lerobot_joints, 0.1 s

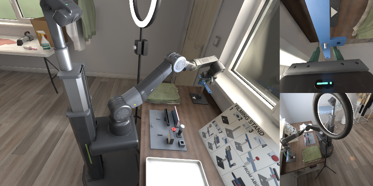R joints -16 62 26 31 75 -64, 803 266 174, 15 55 -82, -97 25 -1, 44. Torso joints 366. Base. Camera 32 -608 743, 19 79 -59, 98 -19 6
{"j1.pos": -15.8, "j2.pos": 62.2, "j3.pos": 25.9, "j4.pos": 30.6, "j5.pos": 74.6, "j6.pos": -63.7, "grip.pos": 40, "t1.pos": 366.0, "forward.pos": 0.0, "left.pos": 0.0, "turn_left.pos": 0.0}

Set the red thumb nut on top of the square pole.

{"j1.pos": -15.6, "j2.pos": 61.9, "j3.pos": 25.6, "j4.pos": 30.6, "j5.pos": 75.2, "j6.pos": -63.5, "grip.pos": 40, "t1.pos": 366.0, "forward.pos": 0.0, "left.pos": 0.0, "turn_left.pos": 0.0}
